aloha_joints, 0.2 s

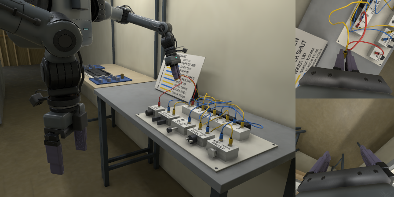R joints -34 97 8 136 -66 -14 136, 261 -383 157, 0 0 -100, 0 100 0, 94. L joints 89 91 -104 106 -55 1 -104, 423 498 184, 31 -16 -94, -46 -89 0, 11. Torso joints 574. Base. Camera 549 -805 456, -21 93 -30, 97 23 1
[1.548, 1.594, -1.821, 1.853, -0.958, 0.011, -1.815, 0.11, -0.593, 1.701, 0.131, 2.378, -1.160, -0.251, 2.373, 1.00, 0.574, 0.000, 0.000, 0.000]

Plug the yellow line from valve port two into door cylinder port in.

[1.511, 1.656, -1.855, 1.904, -0.729, 0.034, -1.850, 0.00, -0.595, 1.703, 0.132, 2.377, -1.159, -0.250, 2.374, 1.00, 0.574, 0.000, 0.000, 0.000]
